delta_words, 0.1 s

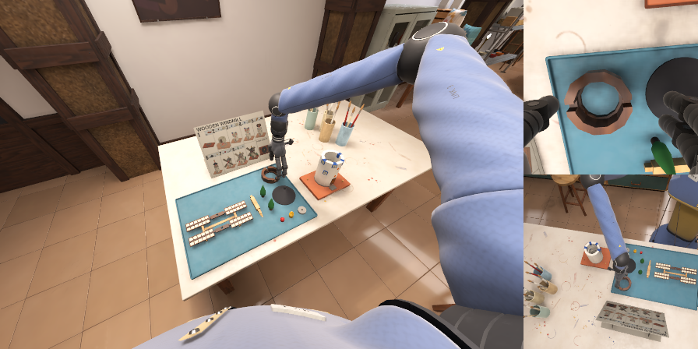R 78 677 687, 1 100 -1, 31 -1 -95, 120, tips 0 -72 177, 15 71 178, -15 70 178. Base. Head -3 47. Camera 784, 0 74 68, 100 0 0

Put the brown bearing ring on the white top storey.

R left 15 down 18 away 2 ccw 5 open 1t500500500i500500500m500500500 E501500
